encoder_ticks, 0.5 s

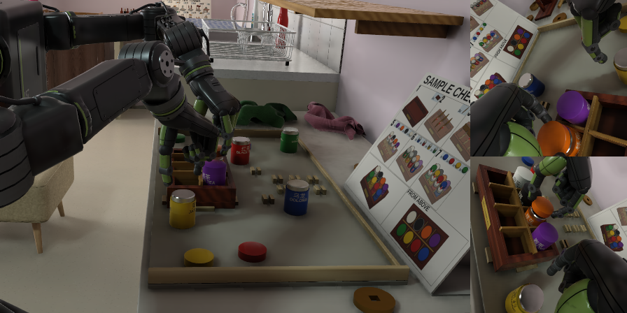R joints 69 69 -62 132 -100 67 -162, 384 -184 886, -1 0 -100, 71 70 -1, 37, tips 15 11 124, 15 83 126, 6 43 74, -10 40 66, -21 39 59. L joints 94 26 -91 110 68 -62 46, 448 -33 886, -1 0 -100, -71 70 0, 25, tips 15 -19 124, 15 -74 125, 6 -45 63, -10 -42 56, -22 -42 51. Torso joints 305. Base. Camera 347 -1031 1208, 14 94 -32, 99 -12 6
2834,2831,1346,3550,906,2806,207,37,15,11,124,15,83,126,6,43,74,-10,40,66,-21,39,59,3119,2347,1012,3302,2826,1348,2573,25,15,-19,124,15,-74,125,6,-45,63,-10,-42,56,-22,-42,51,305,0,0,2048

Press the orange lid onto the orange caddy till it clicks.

2835,2831,1347,3550,906,2806,207,38,15,10,124,15,83,126,6,44,74,-10,40,66,-21,39,59,3102,2346,1003,3303,2803,1357,2581,10,15,-30,122,16,-63,123,7,-45,63,-11,-42,56,-22,-42,51,305,0,0,2048
